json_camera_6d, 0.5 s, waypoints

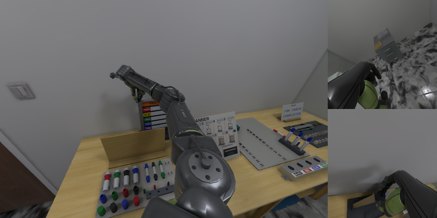R -172 -68 781, 0 85 52, 37 -49 79, 21, tips 12 27 124, 24 61 125, 7 65 125, -10 43 56, -22 42 51. L -683 489 -180, 3 85 53, 90 -25 35, 19, tips 17 -23 106, 17 -71 108, 6 -44 74, -10 -40 66, -21 -39 60. Base. Head -66 31. Camera 676, 0 -85 -52
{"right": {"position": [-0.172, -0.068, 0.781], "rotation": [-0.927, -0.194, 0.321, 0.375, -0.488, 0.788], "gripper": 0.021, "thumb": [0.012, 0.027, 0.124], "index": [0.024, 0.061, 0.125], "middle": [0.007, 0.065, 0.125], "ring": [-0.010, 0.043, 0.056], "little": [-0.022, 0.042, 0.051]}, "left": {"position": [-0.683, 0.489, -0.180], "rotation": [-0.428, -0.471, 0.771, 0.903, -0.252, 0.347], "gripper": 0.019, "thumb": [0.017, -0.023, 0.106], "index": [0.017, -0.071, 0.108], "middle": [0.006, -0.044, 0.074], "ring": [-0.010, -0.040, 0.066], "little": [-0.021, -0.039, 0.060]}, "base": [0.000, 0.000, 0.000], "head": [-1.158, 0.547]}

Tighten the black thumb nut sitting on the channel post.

{"right": {"position": [-0.171, -0.068, 0.781], "rotation": [-0.909, -0.215, 0.357, 0.416, -0.478, 0.773], "gripper": 0.005, "thumb": [0.026, 0.052, 0.115], "index": [0.022, 0.050, 0.121], "middle": [0.005, 0.051, 0.119], "ring": [-0.011, 0.042, 0.057], "little": [-0.021, 0.041, 0.051]}, "left": {"position": [-0.683, 0.488, -0.180], "rotation": [-0.421, -0.468, 0.777, 0.906, -0.245, 0.344], "gripper": 0.020, "thumb": [0.017, -0.023, 0.106], "index": [0.017, -0.071, 0.108], "middle": [0.006, -0.044, 0.073], "ring": [-0.010, -0.041, 0.065], "little": [-0.021, -0.039, 0.060]}, "base": [0.000, 0.000, 0.000], "head": [-1.155, 0.547]}
